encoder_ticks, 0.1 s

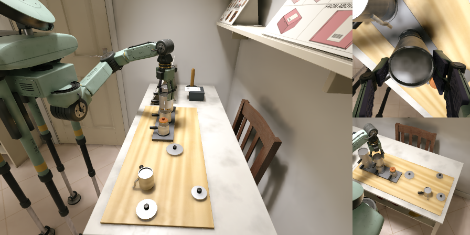R joints -87 109 69 100 -113 -106 101, 611 248 192, 0 0 -100, 86 -51 0, 66. Torso joints 557. Base. Camera 809 -613 584, -13 85 -52, 99 17 3
1061,3289,2835,3182,758,844,3198,66,557,0,0,2048

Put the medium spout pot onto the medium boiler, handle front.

1059,3284,2838,3188,763,847,3197,57,557,0,0,2048
